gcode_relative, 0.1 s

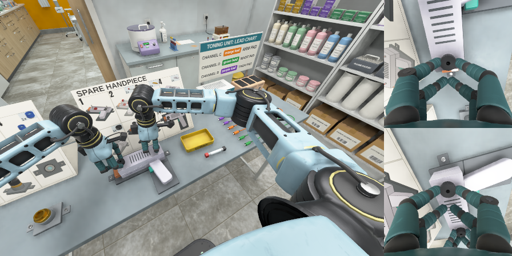R 498 -65 79, 2 9 -100, -97 24 0, 21, tips 19 -18 131, 19 19 131, -19 11 129, -19 -9 129. L 495 72 75, -1 -9 -100, -99 15 0, 19, tips 18 18 130, 19 -17 131, -19 -7 127, -19 7 127. Base. Camera 126 -39 534, 61 -34 -72, -49 -87 0

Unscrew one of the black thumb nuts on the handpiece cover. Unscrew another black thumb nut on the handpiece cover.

T1 G91 G1 X-3.5 Y-1.2 Z0.2 A0.1 B0.1 C12.6 S4.6
T1 M100 (thumb) 0.0 -0.3 1.0
T2 G91 G1 X-4.6 Y-1.9 Z-0.2 A0.5 B0.1 C12.1 S3.9
T2 M100 (thumb) 0.9 -2.1 0.5
T2 M100 (index) 0.0 1.8 -0.1
